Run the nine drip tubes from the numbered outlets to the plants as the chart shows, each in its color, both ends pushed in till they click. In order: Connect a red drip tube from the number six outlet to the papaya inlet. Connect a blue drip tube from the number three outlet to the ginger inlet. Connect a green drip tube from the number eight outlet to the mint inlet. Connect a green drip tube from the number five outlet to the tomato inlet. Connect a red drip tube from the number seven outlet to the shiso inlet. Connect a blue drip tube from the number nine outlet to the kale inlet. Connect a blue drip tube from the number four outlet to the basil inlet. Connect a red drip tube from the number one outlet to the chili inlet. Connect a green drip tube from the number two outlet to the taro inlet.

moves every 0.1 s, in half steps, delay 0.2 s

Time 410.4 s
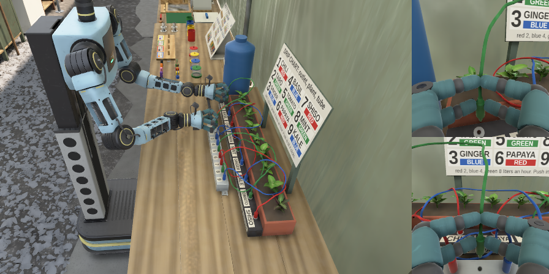C540 R522703532600501508508498400000t519494608i519507608m481512608r481488608e425678468 L538702589600500492492500400000t519506609i519493608m481488608r481512608e409683603

hold
L497502499
R497500499
hold
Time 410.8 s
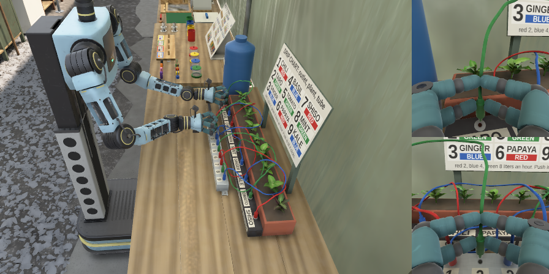C540 R522706532600501508508497400000t519494608i519507608m481512608r481488608e425679469 L538706589600499493493500400000t519506609i519493608m481488608r481512608e410682602

hold
hold
R496504501 L498504501
R496508501 L496508501503500501500
R496510501 L496510501
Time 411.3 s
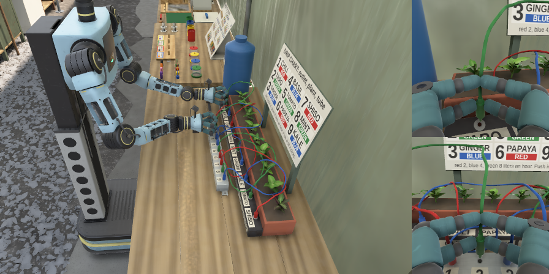C540 R522706531600501508508497400000t519494608i519507608m481512608r481488608e425679469 L538706589600500493493500400000t519506609i519493608m481488608r481512608e410682602

R498510501 L496510501
R499510498 L498510501
R500510500 L500510500
R500512500 L500510500
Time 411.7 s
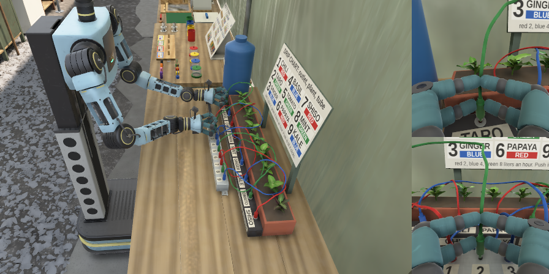C540 R522708532600501508508497400000t519494608i519507608m481512608r481488608e425679470 L537708589600500493493501400000t519506609i519493608m481488608r481512608e411682602

R498512501 L500510500
L498508501
hold
hold
